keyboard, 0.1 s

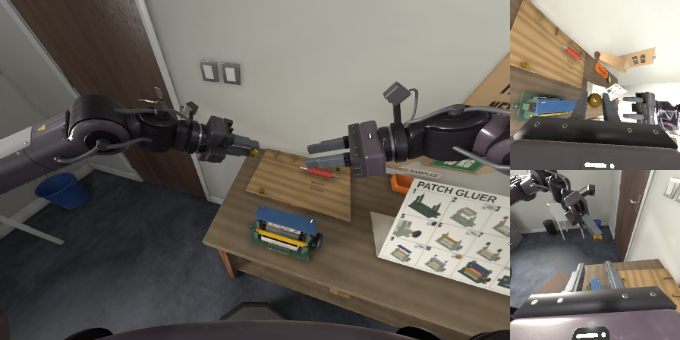R 126 248 278, -84 47 28, 32 0 95, 38. L -11 275 336, 84 46 30, 53 -83 -20, 26. Base. Camera 1452, 0 72 69, 100 0 0

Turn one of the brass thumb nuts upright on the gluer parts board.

R> a4 r3 w1 i1 j1 L> a5 r4 s3 k1 q1 l1 x26
